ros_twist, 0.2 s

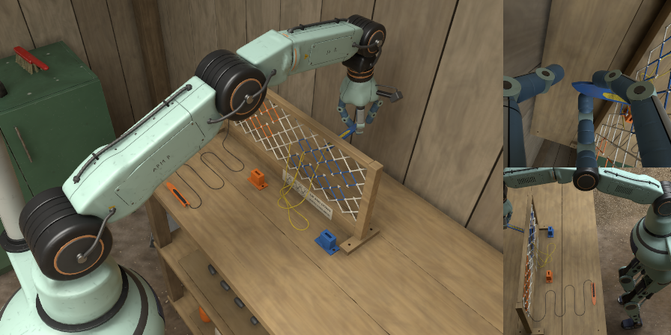R 710 1 1043, 12 -2 -99, -98 18 -12, 30, tips 0 -36 147, 15 7 148, -15 7 148. Base. Camera -51 -576 1742, 44 59 -68, 80 -60 -1

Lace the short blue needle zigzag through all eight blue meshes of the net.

twist: {linear: {x: -0.006, y: -0.032, z: 0.107}, angular: {x: 0.00, y: -0.06, z: 0.00}}
gripper: {position: 0.015}
thumb: {thumb_x: 0.000, thumb_y: 0.000, thumb_z: 0.000}
index: {index_x: 0.000, index_y: 0.000, index_z: 0.000}
middle: {middle_x: 0.000, middle_y: 0.000, middle_z: 0.000}
cmd_vel: {linear: {x: 0.000, y: 0.000}, angular: {z: 0.00}}
